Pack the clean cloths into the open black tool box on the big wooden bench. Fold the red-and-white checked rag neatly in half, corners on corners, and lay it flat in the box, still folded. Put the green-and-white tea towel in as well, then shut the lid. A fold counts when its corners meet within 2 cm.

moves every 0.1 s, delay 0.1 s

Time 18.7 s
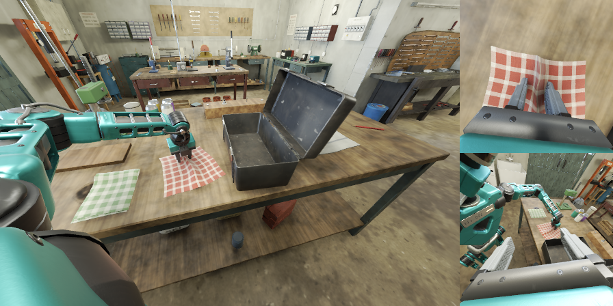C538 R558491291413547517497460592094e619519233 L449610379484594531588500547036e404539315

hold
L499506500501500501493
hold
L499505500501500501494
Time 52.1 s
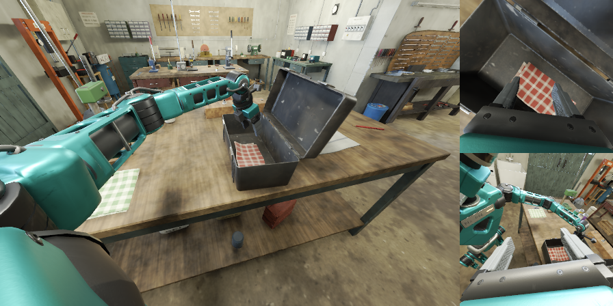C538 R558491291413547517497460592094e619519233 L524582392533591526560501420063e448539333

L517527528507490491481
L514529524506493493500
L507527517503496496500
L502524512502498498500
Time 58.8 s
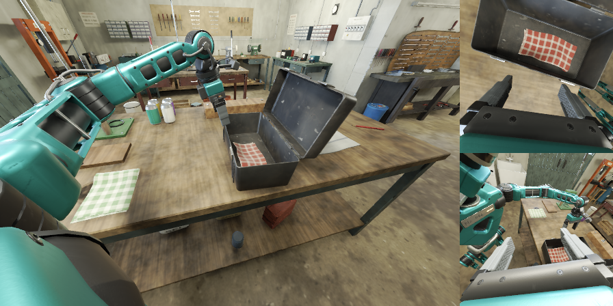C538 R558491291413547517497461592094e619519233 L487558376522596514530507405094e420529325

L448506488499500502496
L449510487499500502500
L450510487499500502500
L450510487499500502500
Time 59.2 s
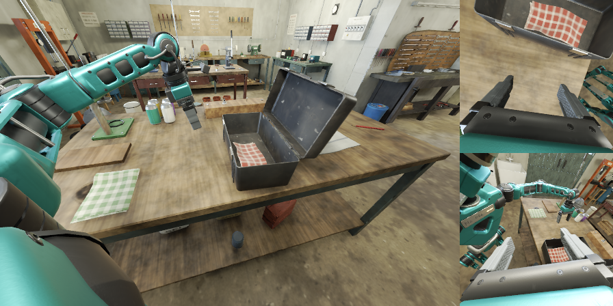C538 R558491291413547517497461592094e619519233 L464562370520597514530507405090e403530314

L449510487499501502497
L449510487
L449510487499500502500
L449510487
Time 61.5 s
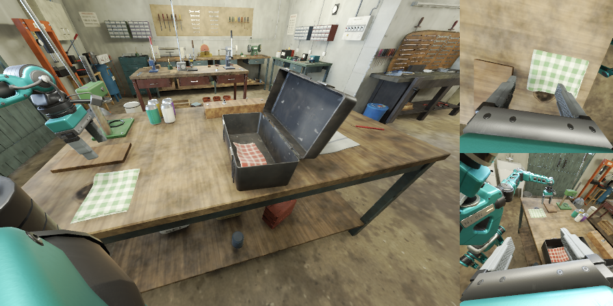C538 R558491291413547517497461592094e619519233 L391576350512599511528507404080e379528271

L500528501499500500500
L500536501499501501500
L500539501
L499537501
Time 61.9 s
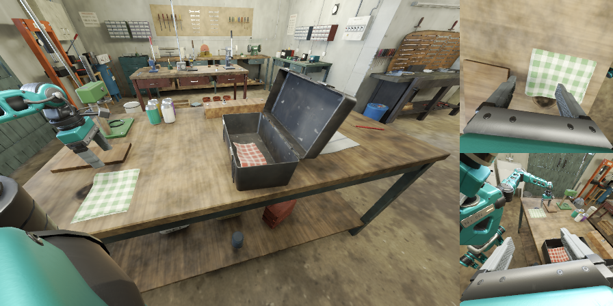C538 R558491291413547517497460592094e619519233 L391588351511599510527507404080e379528272

L499533500e501504506
L500529500e501505506
L500523500e501504505
L500516500
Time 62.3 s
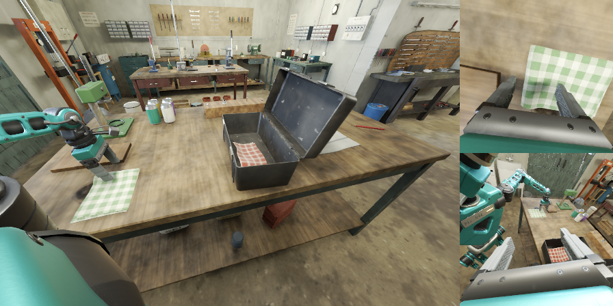C538 R558491291413547517497461592094e619519233 L391603351511599510527507404080e379529275

L501508500
hold
L500500500
hold
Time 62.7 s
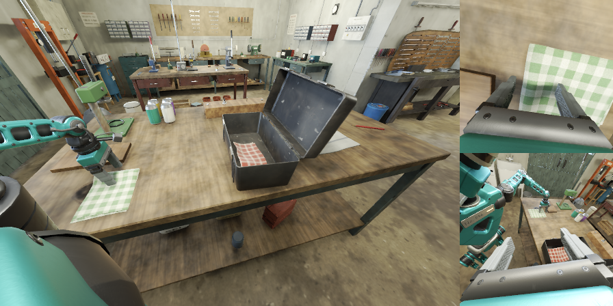C538 R558491291413547517497460592094e619519233 L391607351511599510527507404080e380529276

hold
L500502500500501499500
L501505500
L501506500
L500505500
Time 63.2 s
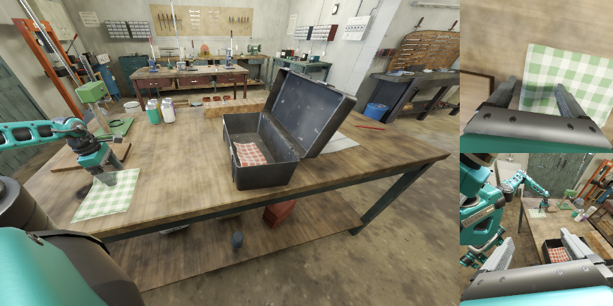C538 R558491291413547517497460592094e619519233 L391609351512599510526506404080e380529276

L500500500
hold
hold
hold
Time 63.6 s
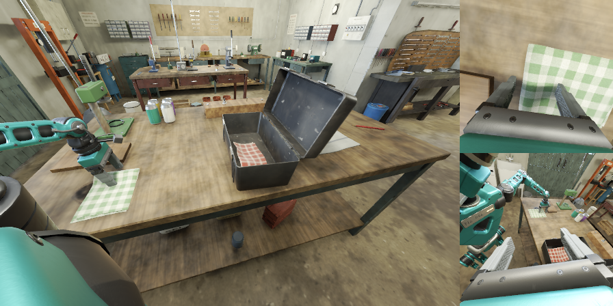C538 R558491291413547517497461592094e619519233 L391608351512599510526506404080e380529277

hold
hold
L500500500501500500460
L500501500501500500460
L499501500500500500460
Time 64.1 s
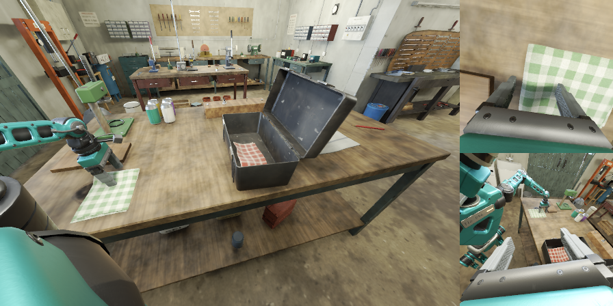C538 R558491291413547517497460592094e619519233 L391608351512599510526507404072e380529276

L500501500500500500460
L500500501500500500460
L500500500500500500490
L500500500500500500490
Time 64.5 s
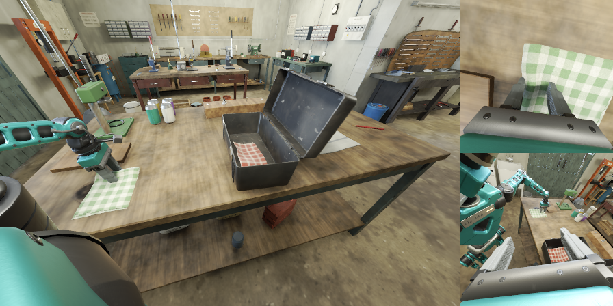C538 R558491291413547517497460592094e619519233 L391609351512599510526507404041e380529276

L500500500500500500490
L500500500500500500490
L500500500500500500490
L500500500500500500490
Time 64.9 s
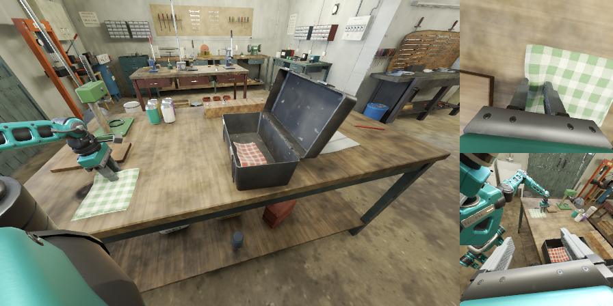C538 R558491291413547517497460592094e619519233 L391609351512599510526507404032e380529276

L500500500500500500490
L500500500500500500490
L500501500500500500490
L500501499500500500493
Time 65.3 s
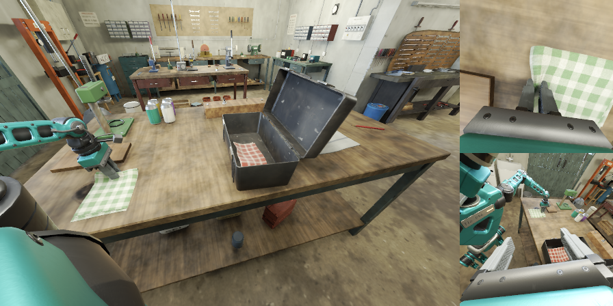C538 R558491291413547517497460592094e619519233 L391608351512599510526507404013e380529276

L499501499500500500493
hold
hold
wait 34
L501492496
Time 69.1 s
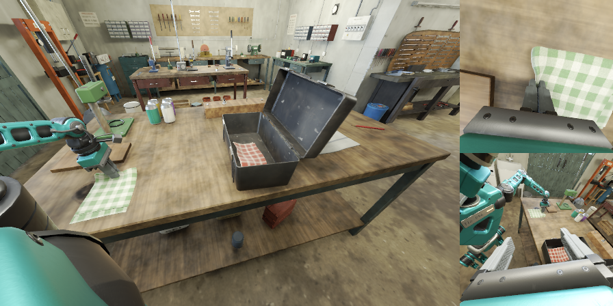C538 R558491291413547517497460592094e619519233 L391608351512599511526507404006e380529276

L502480492
L503466489500500500490
L505456486
L507451485499500500500e497497480
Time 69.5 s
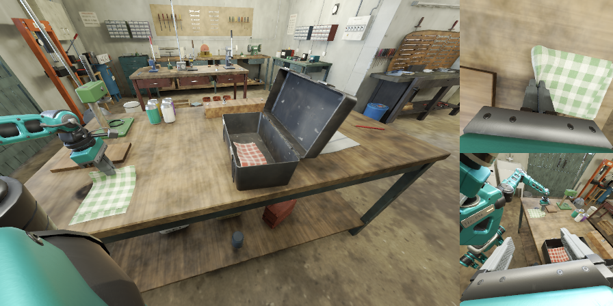C538 R558491291413547517497461592094e619519233 L392597347512599511526507404005e378527268

L510450488e498500486
L519452496499501500500
L528456503500502499500
L535463511500502498500
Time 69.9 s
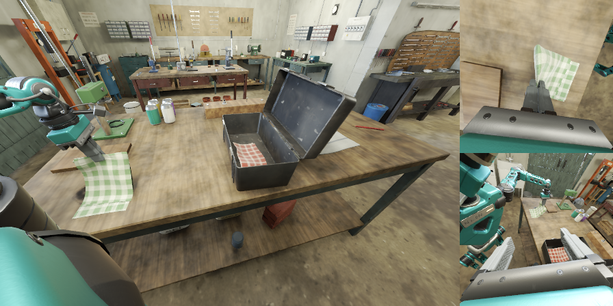C538 R558491291413547517497460592094e619519233 L399576344512599510525507404005e378526267

L539468517500502498500
L542471520500502498500
L542472521500502498500e512507541
L542473521500503498500
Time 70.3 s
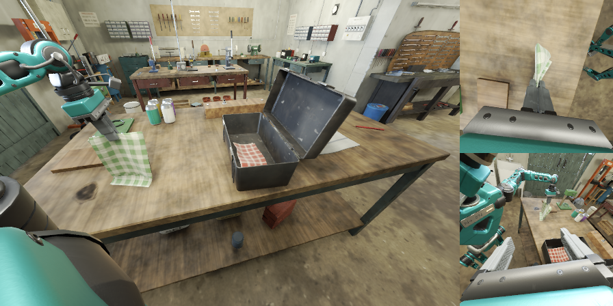C538 R558491291413547517497460592094e619519233 L416562351515598510523506403005e382528282

L542473521500503498500
L542472521501502497500
L541472520501502497500
L541472520501502498500
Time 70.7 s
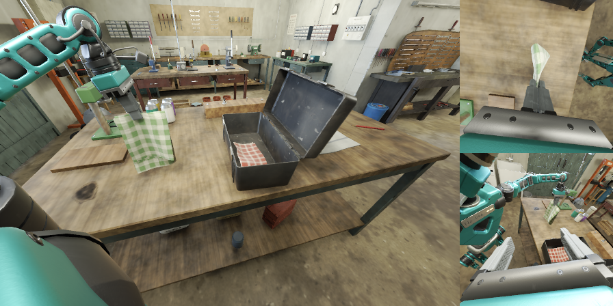C538 R558491291413547517497460592094e619519233 L435549360519598510519506402005e392529302

L542472521500502498500
L542472521500502498500
L542473520501502498500e537483530
L540474519501503498500e533474522
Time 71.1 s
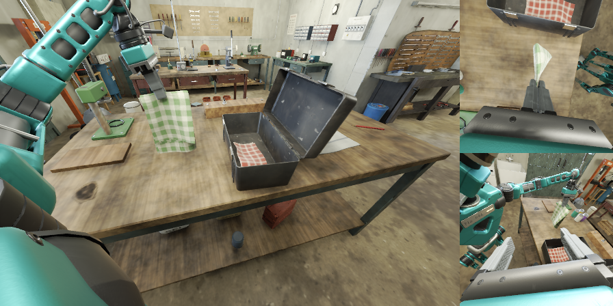C538 R558491291413547517497460592094e619519233 L451538369522597509517506402005e404528315

L537474518e531473515
L529481514501501499500e525477510
L519487509501501499500e516484505
L509494505
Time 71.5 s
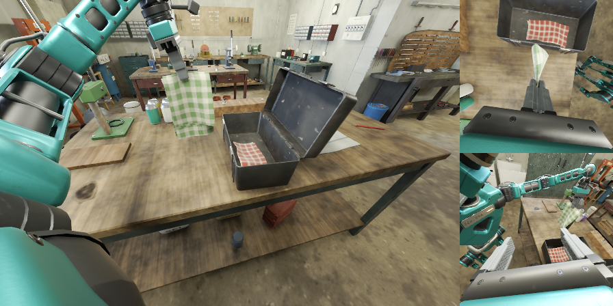C538 R558491291413547517497461592094e618519233 L467526377524597509514506401005e419515323

hold
hold
hold
hold
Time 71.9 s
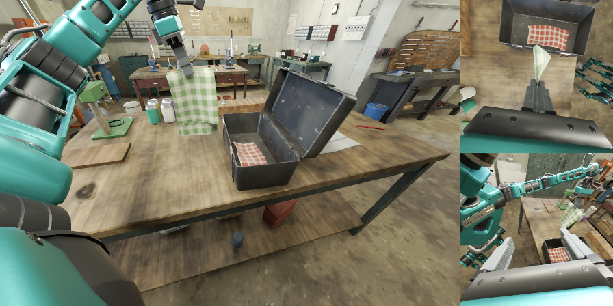C538 R558491291413547517497460592094e619519233 L469525378524597510514507401005e420514323

hold
hold
hold
L500499500
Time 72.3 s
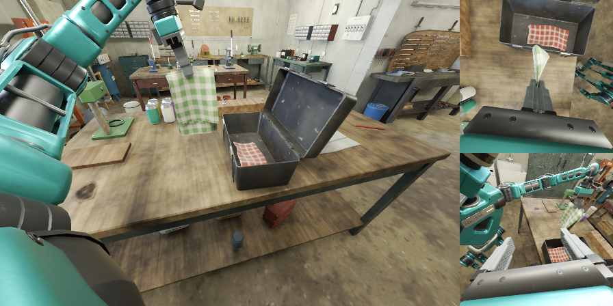C538 R558491291413547517497461592094e619519233 L469525378524597510514507401005e420514323

hold
hold
hold
hold
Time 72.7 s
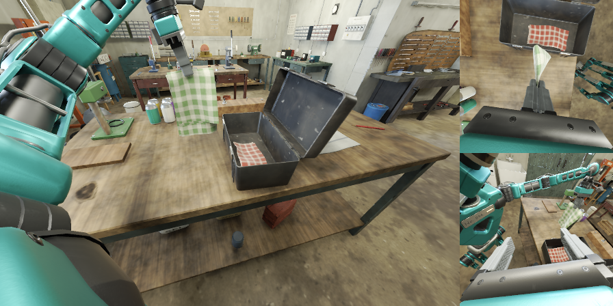C538 R558491291413547517497461592094e619519233 L469525378524597510514507401005e420514323

hold
hold
L501500499
L509497497e501496499
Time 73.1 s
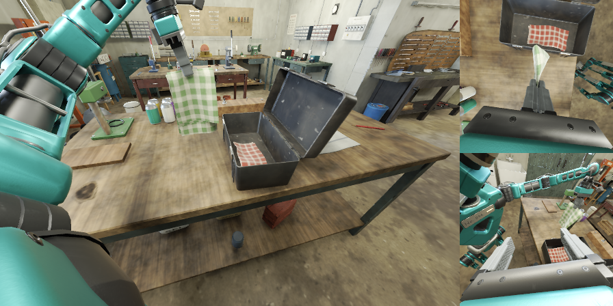C538 R558491291413547517497460592094e619519233 L469525378524597510514507401005e420514323

L519494494501501499500e504491500
L532490489502501498500
L542487486502500498500
L547487484502500498500
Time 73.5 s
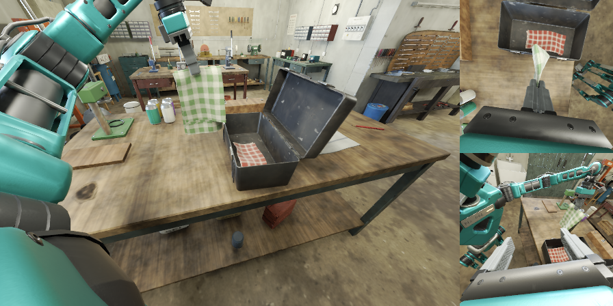C538 R558491291413547517497460592094e619519233 L477523375526596511513508401005e422512324

L548490484502500498500
L549494484502501498500
L550497484502501497500
L550501484502500497500
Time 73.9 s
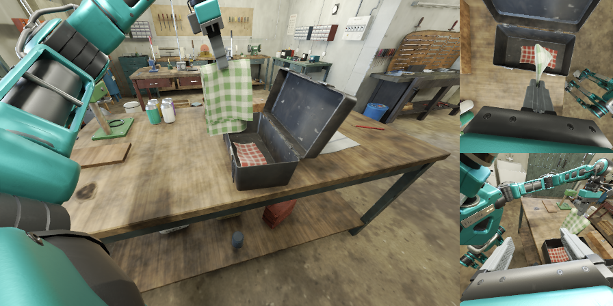C538 R558491291413547517497461592094e619519233 L498519368528595514513511401005e433508327

L548505484502500497500
L541514487e519500503
L532525490501501498500
L519534495
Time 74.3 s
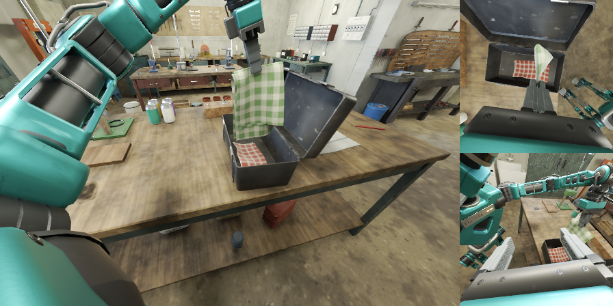C538 R558491291413547517497460592094e619519233 L519521361531594517514513402005e443507329

L508539498
L502540500
L500540502
L500539507501500500500
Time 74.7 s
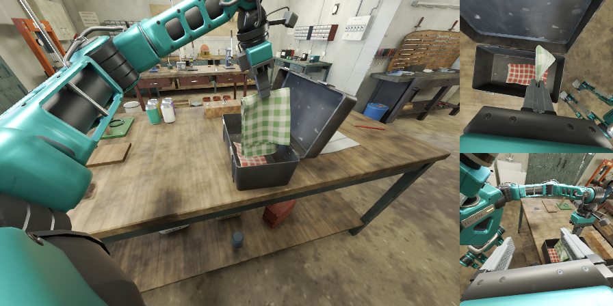C538 R558491291413547517497460592094e619519233 L525540360533593517513514402005e441517331

L499537512502500500500
L497533517503500500500
L496529521504500500500
L496528524504500500500
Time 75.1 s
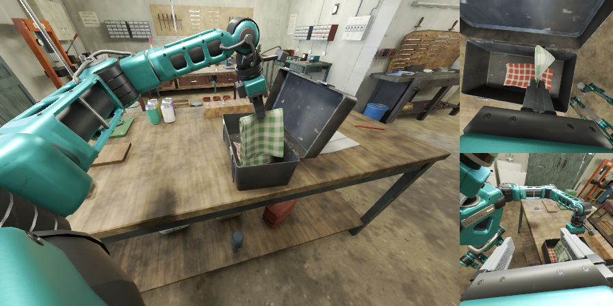C538 R558491291413547517497460592094e619519233 L524554365532593520513516402005e439522331

L497528525504501500500
L497528525505501500500
L496527525505500500500
L496527525504500500500
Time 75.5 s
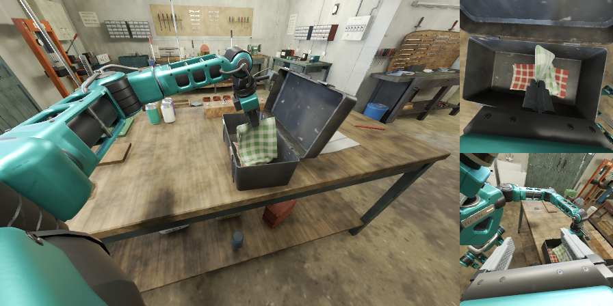C538 R558491291413547517497460592094e619519233 L523567376532591525512522403005e439528332

L497527524504500500500
L497525524505500500500
L497522524506500500500
L497520523506500500500
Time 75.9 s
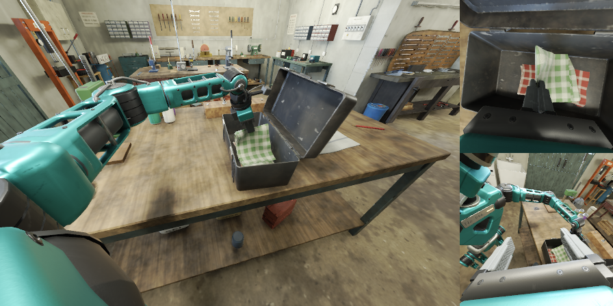C538 R558491291413547517497460592094e619519233 L521580388532589532513530405005e441534332

L497520523505500500500
L497519524505501499500
L496519524506501499500
L497519524506500500500
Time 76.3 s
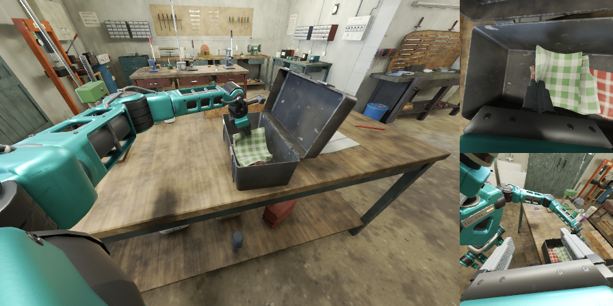C538 R558491291413547517497460592094e619519233 L519588397533587538512536407005e443538332

L498518523506500500500
L497516520505500500500
L497512516504501500500
L498507509
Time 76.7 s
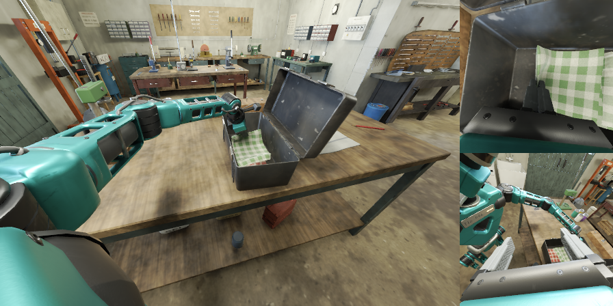C538 R558491291413547517497460592094e619519233 L518596407533583545512543411005e447542332

L500502502501500500500
hold
hold
hold
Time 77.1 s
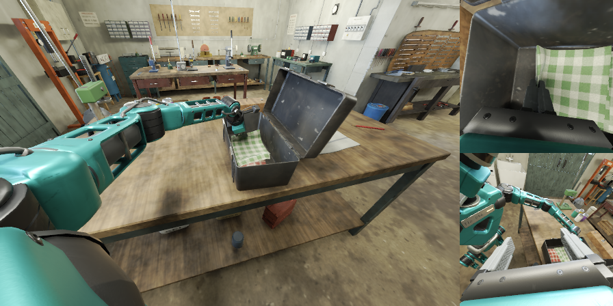C538 R558491291413547517497460592094e619519233 L518598410533582546512545411005e448543332

hold
L500499502500500500513
L500498504500500500532
L500498504
L499497503501500500530
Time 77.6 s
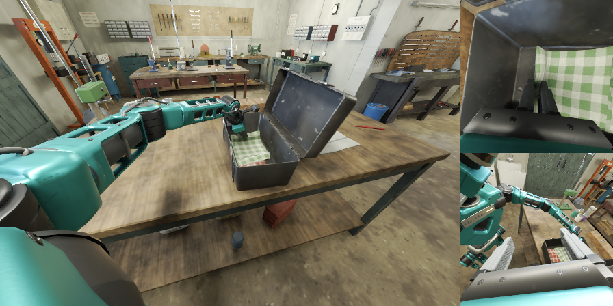C538 R558491291413547517497461592094e619519233 L518597411533582546512545411023e449543332

L498494500
L496489497500500500515
L494480490
L491471484500500500505
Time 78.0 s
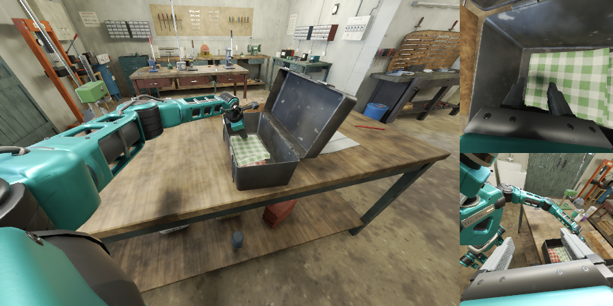C538 R558491291413547517497461592094e619519233 L516593410533582546512545412047e447542332

L489465482
L490463481499499499505
L492465483494495498500
L493468486490491496505
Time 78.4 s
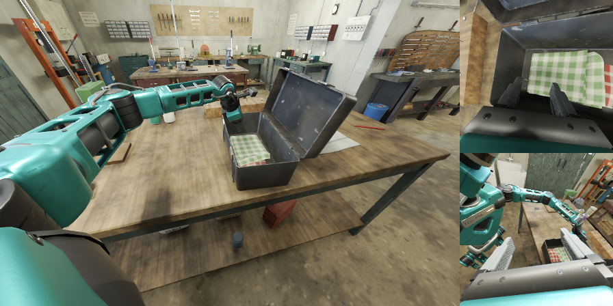C538 R558491291413547517497460592094e619519233 L512576401533583545515542411057e436534331

L494469487488489495500
L494469487488488495504
L494469488488488495500
L494470489488489495505
